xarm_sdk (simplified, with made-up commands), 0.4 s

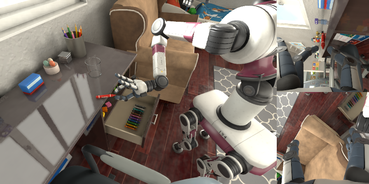R 520 76 702, 0 0 -100, 0 100 0, 126, tips 0 -75 145, 23 74 147, 0 74 147, -23 74 147. L 292 644 394, 4 100 0, 0 0 -100, 22, tips 0 21 145, 23 -99 133, 0 -19 146, -23 -99 132. Camera -182 797 905, 62 -35 -70, -43 -90 6
right.set_servo_cartesian([519.6, 76.0, 702.1, 180.0, 0.0, -180.0])
right.set_gripper_position(850)
right.move_thumb(0.0, -75.3, 145.1)
right.move_index(23.0, 73.6, 146.7)
right.move_middle(0.0, 73.6, 146.7)
right.move_ring(-23.0, 73.6, 146.7)
left.set_servo_cartesian([291.5, 644.1, 393.9, -90.0, 0.0, -2.3])
left.set_gripper_position(146)
left.move_thumb(0.0, 20.9, 144.9)
left.move_index(23.0, -98.6, 132.7)
left.move_middle(0.0, -18.5, 146.1)
left.move_ring(-23.0, -98.8, 132.5)

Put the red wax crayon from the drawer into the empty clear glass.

right.set_servo_cartesian([519.7, 75.9, 702.0, 180.0, 0.0, -180.0])
left.set_servo_cartesian([292.2, 669.1, 394.6, -89.8, 0.1, -2.3])
left.set_gripper_position(147)
left.move_thumb(0.0, 21.3, 144.3)
left.move_index(23.0, -100.6, 130.7)
left.move_middle(0.0, -18.9, 146.2)
left.move_ring(-23.0, -103.4, 128.1)
